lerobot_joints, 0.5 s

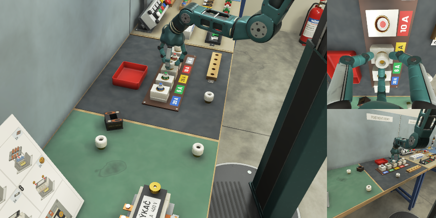R joints 39 6 82 -8 -49 -167, 388 -261 71, 0 0 -100, -67 75 0, 43, tips 0 -30 152, 26 15 153, -25 15 152. Torso joints 827. Base. Camera 548 881 749, -10 -77 -62, -99 7 8
{"j1.pos": 38.6, "j2.pos": 6.3, "j3.pos": 82.3, "j4.pos": -8.0, "j5.pos": -49.0, "j6.pos": -167.3, "grip.pos": 29, "thumb_x.pos": 0.0, "thumb_y.pos": -30.0, "thumb_z.pos": 152.5, "index_x.pos": 25.6, "index_y.pos": 14.8, "index_z.pos": 152.5, "middle_x.pos": -25.5, "middle_y.pos": 14.7, "middle_z.pos": 152.0, "t1.pos": 826.6, "forward.pos": 0.0, "left.pos": 0.0, "turn_left.pos": 0.0}

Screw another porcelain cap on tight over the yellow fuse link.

{"j1.pos": 37.5, "j2.pos": 6.5, "j3.pos": 81.9, "j4.pos": -13.8, "j5.pos": -50.1, "j6.pos": -158.1, "grip.pos": 12, "thumb_x.pos": 0.0, "thumb_y.pos": -21.7, "thumb_z.pos": 152.5, "index_x.pos": 18.1, "index_y.pos": 10.4, "index_z.pos": 152.6, "middle_x.pos": -18.8, "middle_y.pos": 10.7, "middle_z.pos": 152.8, "t1.pos": 826.6, "forward.pos": 0.0, "left.pos": 0.0, "turn_left.pos": 0.0}
